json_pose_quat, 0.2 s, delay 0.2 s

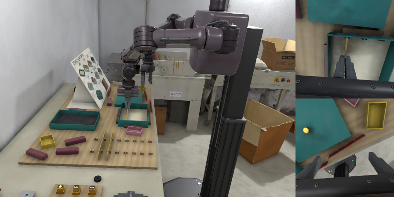R 345 -291 115, 0 0 -100, -39 -92 0, 110. L 447 -36 47, 0 0 -100, -100 0 0, 2. Base. Camera 390 1134 592, -4 -92 -38, -100 2 6
{"right": {"position": [0.345, -0.291, 0.115], "rotation": [0.002, -0.980, 0.201, 0.000], "gripper": 0.110}, "left": {"position": [0.447, -0.036, 0.047], "rotation": [0.000, -0.708, 0.707, 0.002], "gripper": 0.002}, "base": [0.000, 0.000, 0.000]}

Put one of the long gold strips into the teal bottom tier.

{"right": {"rotation": [0.001, -0.980, 0.201, 0.001]}, "left": {"position": [0.447, -0.036, 0.040], "gripper": 0.000}}
